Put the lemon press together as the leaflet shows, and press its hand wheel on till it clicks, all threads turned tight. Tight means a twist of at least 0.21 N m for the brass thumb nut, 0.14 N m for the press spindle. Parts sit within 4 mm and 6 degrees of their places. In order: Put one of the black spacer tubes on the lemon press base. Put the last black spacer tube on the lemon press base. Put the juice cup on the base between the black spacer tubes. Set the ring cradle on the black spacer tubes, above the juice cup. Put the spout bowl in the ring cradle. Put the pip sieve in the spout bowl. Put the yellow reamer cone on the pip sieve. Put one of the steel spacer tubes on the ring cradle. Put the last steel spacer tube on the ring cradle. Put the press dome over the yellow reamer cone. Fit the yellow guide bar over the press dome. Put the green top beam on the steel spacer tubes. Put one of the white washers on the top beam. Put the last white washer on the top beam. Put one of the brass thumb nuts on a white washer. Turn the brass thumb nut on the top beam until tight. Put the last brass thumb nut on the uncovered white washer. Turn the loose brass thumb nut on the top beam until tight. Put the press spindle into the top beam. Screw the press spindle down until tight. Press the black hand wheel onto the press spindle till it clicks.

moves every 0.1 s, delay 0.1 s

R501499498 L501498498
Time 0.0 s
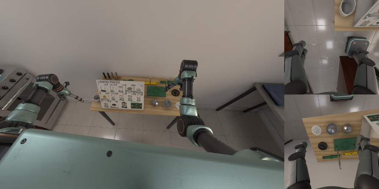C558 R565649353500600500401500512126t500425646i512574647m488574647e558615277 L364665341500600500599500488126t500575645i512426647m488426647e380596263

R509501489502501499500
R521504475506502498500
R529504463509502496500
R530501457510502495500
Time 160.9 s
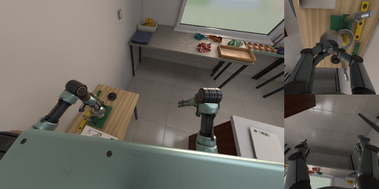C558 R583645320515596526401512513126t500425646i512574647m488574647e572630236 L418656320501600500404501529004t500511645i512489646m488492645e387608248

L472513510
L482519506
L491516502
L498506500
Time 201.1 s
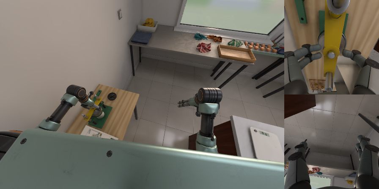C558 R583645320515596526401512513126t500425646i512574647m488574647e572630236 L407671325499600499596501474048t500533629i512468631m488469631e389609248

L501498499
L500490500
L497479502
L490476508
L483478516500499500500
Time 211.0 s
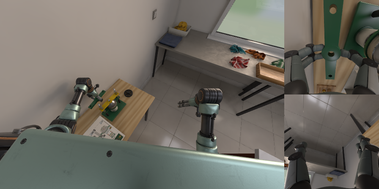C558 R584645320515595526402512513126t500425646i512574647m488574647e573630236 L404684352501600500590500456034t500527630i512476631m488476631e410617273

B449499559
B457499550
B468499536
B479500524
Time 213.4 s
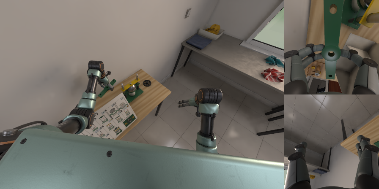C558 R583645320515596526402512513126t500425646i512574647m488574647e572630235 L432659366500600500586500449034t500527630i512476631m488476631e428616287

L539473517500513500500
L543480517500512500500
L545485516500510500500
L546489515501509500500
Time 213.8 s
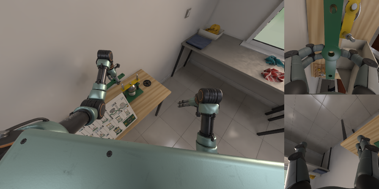C558 R583645320515596526402512513126t500425646i512574647m488574647e572630235 L449648374500600500574500433034t500527630i512476631m488476631e442610297

L546493514
L544497513
R500499498 L534502510
L523505506
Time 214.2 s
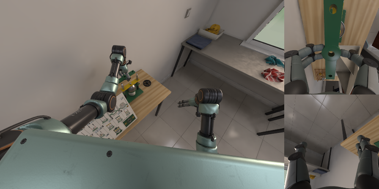C558 R583645320515596526401512513126t500425646i512574647m488574647e572630235 L468646381500600500568500427034t500527630i512476631m488476631e456602304

L511502502
L502498499
L499497498500501499500
hold
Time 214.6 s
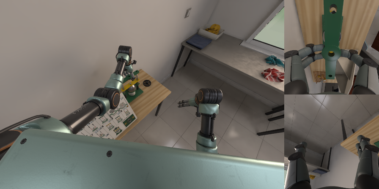C558 R583645319514596526401511513126t500425646i512574647m488574647e572630235 L475648383500600500569500427034t500527630i512476631m488476631e460599305

hold
hold
hold
hold
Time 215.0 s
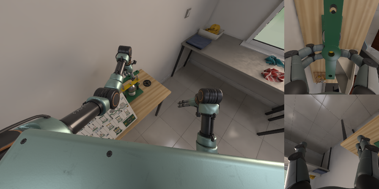C558 R583645319515596526401512513126t500425646i512574647m488574647e572630235 L475648383501600500568499427034t500527630i512476631m488476631e459599305

hold
L498497498
hold
hold
L500496498
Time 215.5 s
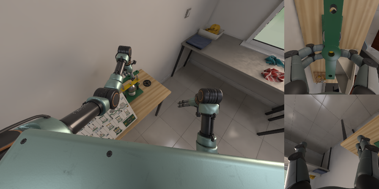C558 R583645320515596526401512513126t500425646i512574647m488574647e572630235 L475648383501600500568499427034t500527630i512476631m488476631e459599305

hold
L501497497501500501500
L501498497502501501500
L501500497
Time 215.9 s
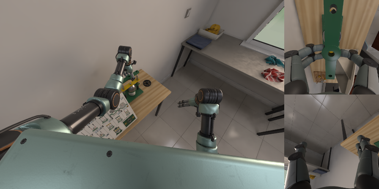C558 R583645319515596526401512513126t500425646i512574647m488574647e572630235 L475648383500600500568501427034t500527630i512476631m488476631e460599305

L500501498
L500503498
L500503498
L500502498
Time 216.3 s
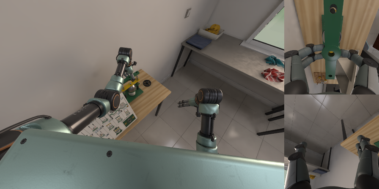C558 R583645320515596526401512513126t500425646i512574647m488574647e572630235 L475651383500600501567501426034t500527630i512476631m488476631e460600304

L500502498
L500502498
L499502498t500477489i500522487
L499502498
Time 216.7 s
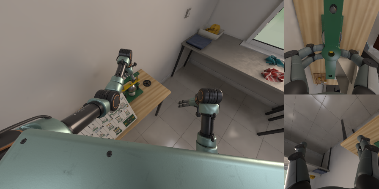C558 R583645319515596526401512513126t500425646i512574647m488574647e572630235 L475653383500600501567501426034t500527630i512476631m488476631e460601304

L500502498
L500502499
L500502498
L500502498
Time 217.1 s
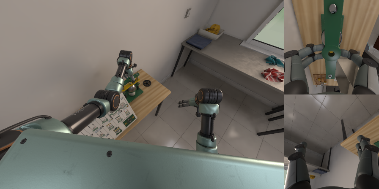C558 R583645319515596526401512513126t500425646i512574647m488574647e572630235 L475655383500600501567501426034t500527630i512476631m488476631e460601304

L500502498
L500502498
L500502498
L500502498
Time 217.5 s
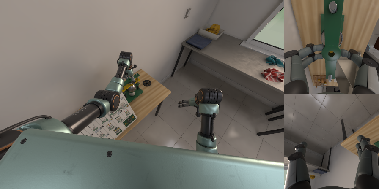C558 R583645319515596526401512513126t500425646i512574647m488574647e572630235 L475658383500600501567501426034t500527630i512476631m488476631e459601304

L500502498
hold
L500497498
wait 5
Lt500478489i500521488m500521488
L500498498t500489496i500511495m500511495
Lt500501500i500500501m500500501
Lt500502500i500498500m500498500
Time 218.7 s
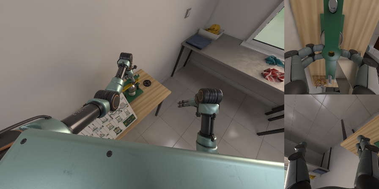C558 R583645320515596526401512513126t500425646i512574647m488574647e572629235 L475659383500600501567501426034t500527630i512476631m488476631e459601304

Lt500503500i500497500m500497500
Lt500504500i500496499m500496499
Lt500505500i500494499m500494499
Lt500503499
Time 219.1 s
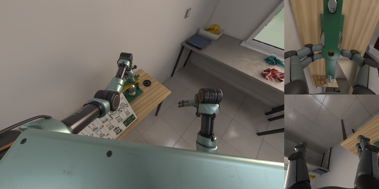C558 R583645320515596526401512513126t500425646i512574647m488574647e572630236 L475659383500600501567501426041t500530630i512473632m488473632e459601304

Lt500501499i500497499m500497499
L499498499
hold
L499489498500501500500
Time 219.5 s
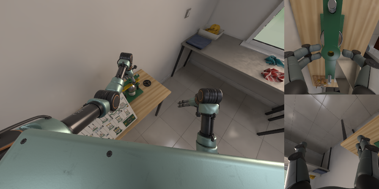C558 R583645320514596526401512513126t500425646i512574647m488574647e572630236 L475659383500600501567501426048t500533629i512468631m488468630e459601304

L498477497500502500500
L492475492500505500500
L484483486500508500500
L474492479499513500500
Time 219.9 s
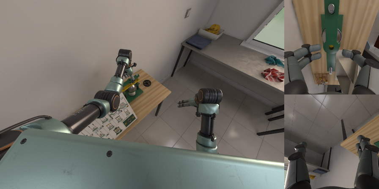C558 R583645320514596526401511513126t500425646i512574647m488574647e572630235 L473652382500600502564501423048t500533629i512468630m488468630e459602303

L466499473499518500500
L460505469500523500500
L459509468500525500500
L459511467499528501500
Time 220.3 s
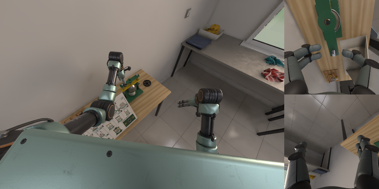C558 R583645320514596526401511513126t500425646i512574647m488574647e572630236 L460651371500600502542502409048t500533629i512468630m488468630e450613294

L461512468499530501500
L461512469499531500500
L461512469499532500500
L460512468499534500500
